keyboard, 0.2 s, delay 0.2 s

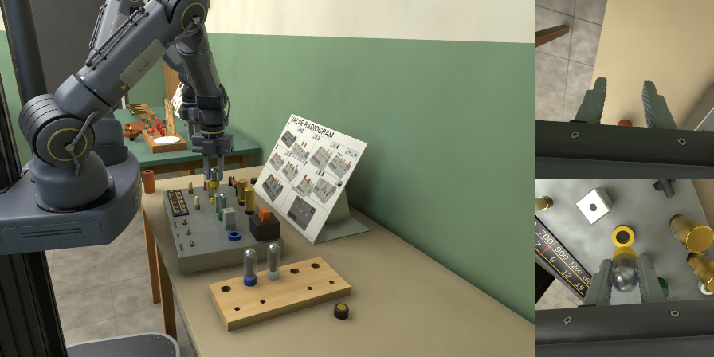R -153 396 1069, -1 100 0, 99 1 -17, 26. L -270 376 1409, 0 100 0, 58 0 -81, 39. Base. Camera 538, 0 35 94, 100 -1 0

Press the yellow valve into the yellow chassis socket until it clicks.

R> f2 q1 x9
